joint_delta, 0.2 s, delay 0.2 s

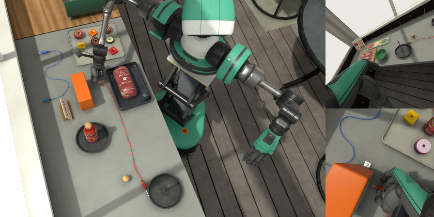R joints 103 93 -114 122 -109 64 -13, 431 -366 27, 60 43 -67, -37 -60 -71, 1, tips 18 35 106, 20 56 108, 6 46 62, -10 44 55, -22 42 50. L joints -34 78 85 111 90 -98 9, 356 478 334, 0 0 -100, -100 0 0, 96, tips 15 12 123, 21 -106 124, 4 -106 125, -13 -107 122, -28 -104 102. Torso joints 265. Base. Camera 926 303 1422, -40 -18 -90, -60 80 10

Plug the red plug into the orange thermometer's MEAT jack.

R500497502490506499494499t501509496i501491495m500499501r500500501l500500500 B500500500
